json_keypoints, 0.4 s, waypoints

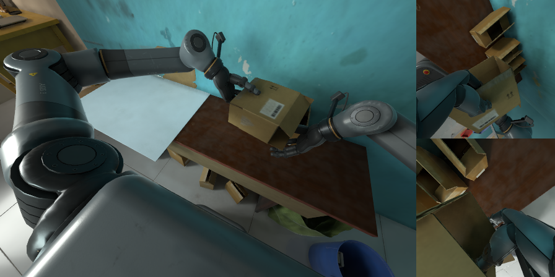R 469 -53 739, -11 93 -36, 5 -36 -93, 96, tips 17 -13 122, 29 105 124, 6 107 125, -18 107 121. L 508 61 855, 2 -100 -2, -13 -2 99, 0, tips 17 -41 123, 24 -54 124, 6 -53 125, -13 -51 121. Camera 114 32 1137, 51 25 -82, 44 -90 0
{"right": {"points": [481.8, -163.8, 782.6, 465.5, -31.9, 793.3, 471.7, -73.4, 685.1], "thumb": [16.7, -13.1, 121.8], "index": [29.0, 105.1, 123.8], "middle": [5.6, 107.3, 124.7], "ring": [-18.0, 107.2, 121.3]}, "left": {"points": [505.7, 180.9, 857.4, 506.3, 60.7, 865.3, 508.9, 61.1, 845.5], "thumb": [16.7, -40.6, 123.2], "index": [24.1, -54.1, 124.3], "middle": [5.6, -52.7, 124.5], "ring": [-13.0, -51.3, 120.8]}}

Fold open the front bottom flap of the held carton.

{"right": {"points": [461.5, -179.7, 784.1, 436.2, -49.3, 794.7, 445.2, -90.3, 686.6], "thumb": [16.7, -13.2, 121.9], "index": [28.8, 106.6, 124.0], "middle": [5.6, 107.5, 124.7], "ring": [-17.7, 106.3, 121.5]}, "left": {"points": [505.6, 180.6, 857.4, 506.2, 60.5, 865.4, 508.8, 60.8, 845.6], "thumb": [21.8, -67.6, 110.2], "index": [23.2, -36.4, 116.3], "middle": [5.6, -44.0, 119.9], "ring": [-12.9, -48.5, 119.6]}}
